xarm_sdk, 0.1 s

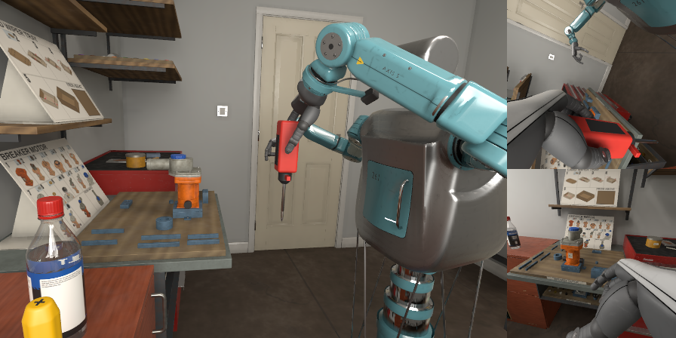R 326 -462 196, 18 61 -77, 98 -21 6, 50, tips 15 3 125, 16 91 126, 6 44 74. L 504 146 324, 39 -11 -91, 21 98 -3, 36, tips 16 -21 124, 21 -72 125, 5 -72 126. Base. Camera 724 746 392, -23 -95 -19, -97 23 3
right.set_servo_cartesian([325.7, -461.7, 196.1, 175.7, -39.0, 80.6])
right.set_gripper_position(440)
right.move_thumb(15.0, 2.8, 124.7)
right.move_index(15.5, 91.1, 125.6)
right.move_middle(6.3, 43.8, 74.3)
left.set_servo_cartesian([503.8, 145.7, 324.1, -177.9, 24.0, 168.9])
left.set_gripper_position(321)
left.move_thumb(16.0, -20.7, 124.3)
left.move_index(21.4, -72.3, 125.5)
left.move_middle(4.7, -71.5, 125.6)
base.move(0.0, 0.0, 0.0)

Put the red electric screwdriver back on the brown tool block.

right.set_servo_cartesian([326.1, -461.3, 196.1, 175.8, -39.0, 80.6])
right.move_thumb(15.1, 2.8, 124.8)
right.move_index(15.5, 90.9, 125.6)
right.move_middle(6.3, 43.9, 74.3)
left.set_servo_cartesian([504.0, 146.0, 324.8, -177.9, 24.1, 169.0])
left.set_gripper_position(187)
left.move_thumb(18.1, -47.6, 116.4)
left.move_index(20.5, -53.1, 120.3)
left.move_middle(4.6, -64.5, 123.5)
base.move(-9.8, 45.9, -6.4)
